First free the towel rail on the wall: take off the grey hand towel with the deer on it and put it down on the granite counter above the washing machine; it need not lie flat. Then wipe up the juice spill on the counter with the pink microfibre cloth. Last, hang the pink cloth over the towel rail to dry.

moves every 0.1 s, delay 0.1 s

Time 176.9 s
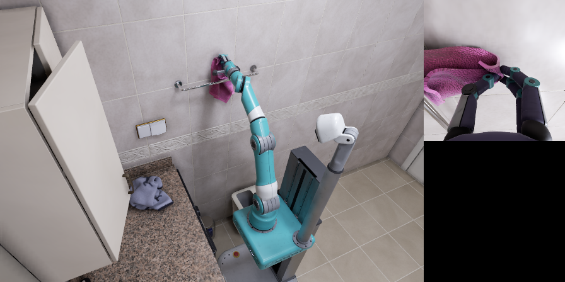C542 R513653563461496592502400497000t500502620i510515622m490512625e556694462

hold
hold
hold
hold
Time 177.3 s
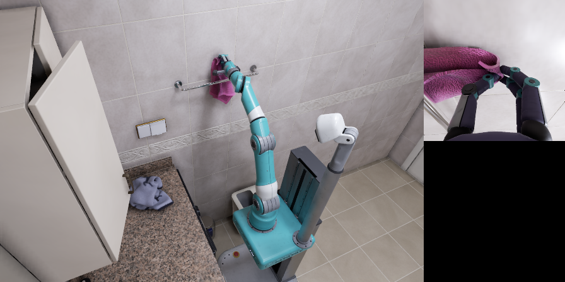C542 R513653563461496592502400497000t500502620i510515622m490512625e556694461

hold
hold
hold
hold
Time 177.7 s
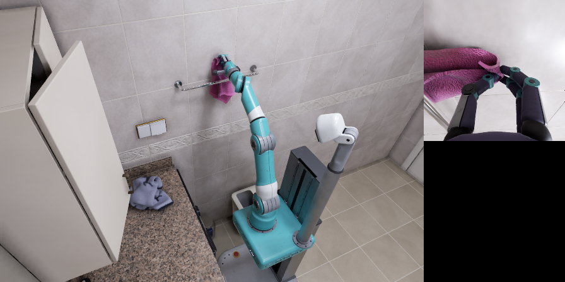C542 R513653563461496592502400497000t500502620i510515622m490512625e556694461

hold
hold
hold
hold
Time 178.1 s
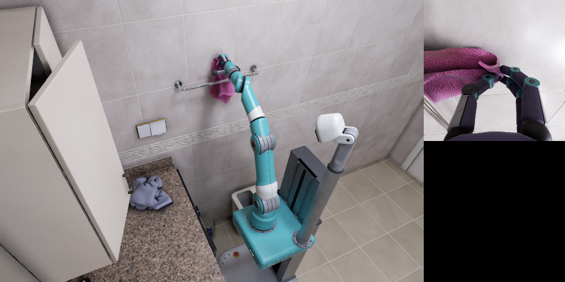C542 R513653563461496592502400497000t500502620i510515622m490512625e556694461

hold
hold
hold
hold
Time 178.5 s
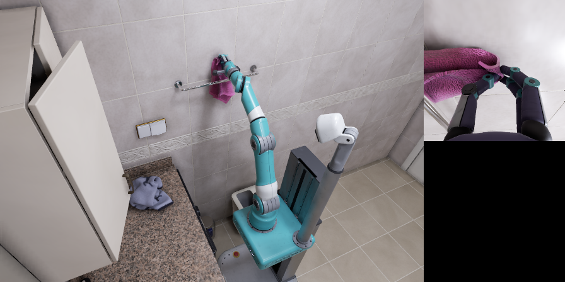C542 R513653563461496592502400497000t500502620i510515622m490512625e556694461

R504500490498500499500
R508501480497500499500
R512503472497501498500
R513506470496501498500
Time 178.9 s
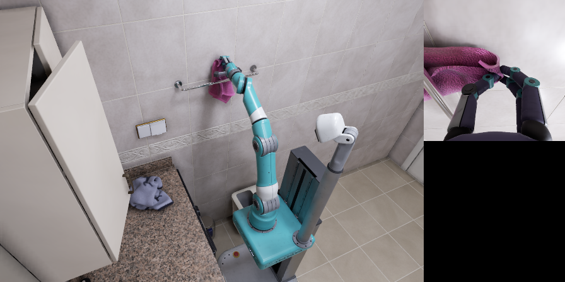C542 R516654556462499592500400499000t500502620i510515622m490512625e559691454

R513510471494500498500
R512514472494500498500
R512518473493500497500
R510521475493500497500
